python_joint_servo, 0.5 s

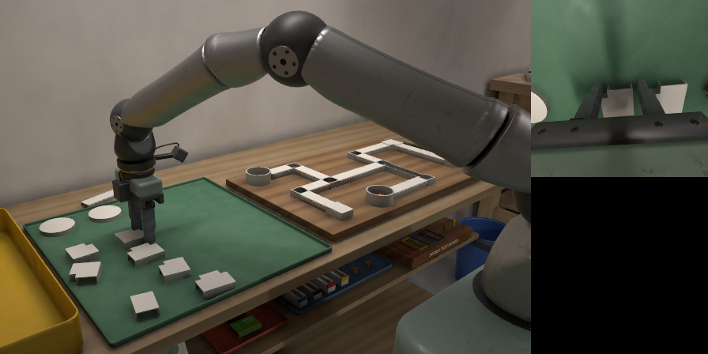R joints -32 61 -15 60 15 61 108, 653 289 23, 0 0 -100, -100 1 0, 47. Torso joints 512. Camera -166 642 477, 72 -58 -37, -63 -78 1
arm.servo_j([-0.567, 1.068, -0.262, 1.050, 0.266, 1.057, 1.885])
arm.gripper.move(0.047)
torso.move(0.512)

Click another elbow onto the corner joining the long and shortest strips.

arm.servo_j([-0.565, 1.031, -0.270, 1.055, 0.263, 1.090, 1.889])
arm.gripper.move(0.028)
